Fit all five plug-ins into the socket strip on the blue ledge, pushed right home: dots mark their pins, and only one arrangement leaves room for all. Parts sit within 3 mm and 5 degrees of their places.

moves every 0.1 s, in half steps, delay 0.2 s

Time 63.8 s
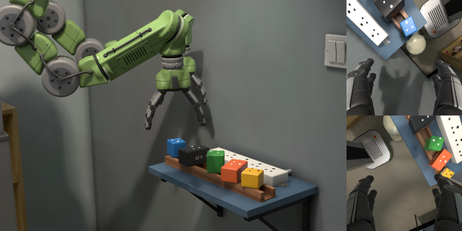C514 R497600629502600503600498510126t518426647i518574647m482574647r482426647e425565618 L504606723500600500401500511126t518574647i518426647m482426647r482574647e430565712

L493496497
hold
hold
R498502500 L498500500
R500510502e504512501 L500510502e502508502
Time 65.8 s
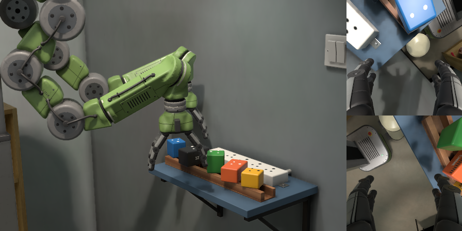C514 R497630629502600503600498510126t518426647i518574647m482574647r482426647e424594618 L504637724500600500401500511126t518574647i518426647m482426647r482574647e430593712

R498498498
hold
hold
R506484509500494498500t500501500i500499500m500499500r500501500 L484500510
R516468519501486496500t500507500i500494500m500494500r500506500 L468500521
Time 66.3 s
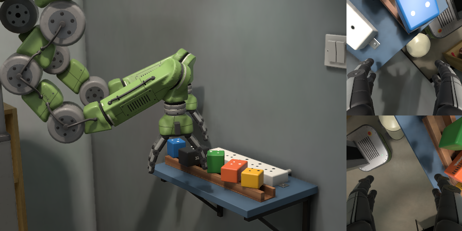C514 R497631629502600503600498510126t518426647i518574647m482574647r482426647e424596618 L504638724500600500401500511126t518574647i518426647m482426647r482574647e430596712

R532464536501476496500t500512500i500488500m500488500r500512500 L450500533
R545468550501470494500t500511500i500489500m500489500r500511500e549476510 L441498539e477516507
R547474557500466492500t500509499i500489499m500489499r500511499e546474513 L437498540e459526511
R543480558500464490500t500506500i500489500m500489500r500511500e535476513 L437500542e457524511
R530488555500462490500t500505500i500489500m500489500r500511500 L435502542
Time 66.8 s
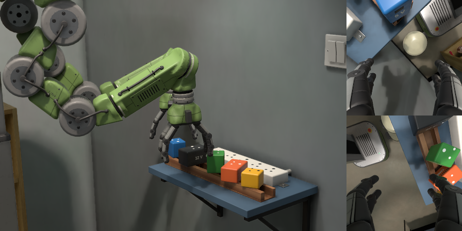C514 R505624638505600503596494527108t518438647i518562647m482562647r482438647e431592619 L493638731500600500401500511126t518574647i518426647m482426647r482574647e424600714

R519488551502462489500t500505500i500495500m500495500r500505500 L439498540
R508492547500462490500t500507500i500496500m500496500r500504500 L444500532
R499494545500462490500i500500499m500500499r500500499 L456498526
R495496542498462490500t500506501i500484500m500484500r500516500e495500503 L477498515
R490498539498462490500t500498500i500498500m500498500r500502500e490500502
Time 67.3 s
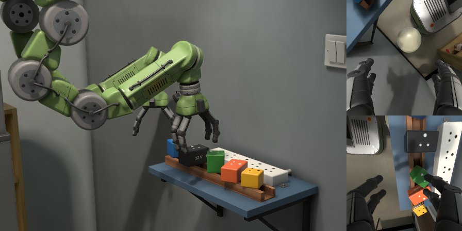C514 R512621651512599505581487558087t518448647i518551647m482551647r482449647e438589622 L478638741501600500401501511126t518574647i518426647m482426647r482574647e412603716

R486498538498462490500t500501500i500498500m500498500r500502500e488502501
R483498536498462490500i500506500m500506500r500494500e487506499
R481498537498462490500e487506499 L498500498
R477500536496462491500i500502500m500502500e487506499
R477498536496462489500t500501500r500499500e487504497
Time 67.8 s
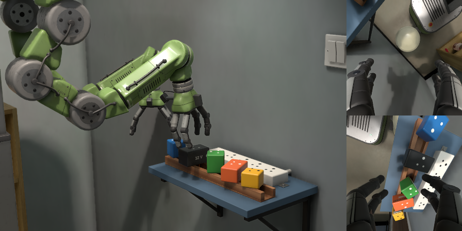C514 R509621662518598508555483582081t518450647i518547647m482547647r482453647e436589623 L477638742500600500401500511126t518574647i518426647m482426647r482574647e410603716

R477498538496464489500e487502497
R477500538496464489500
R477500538494464489500
R477500538494464489500
R478500540494464489500
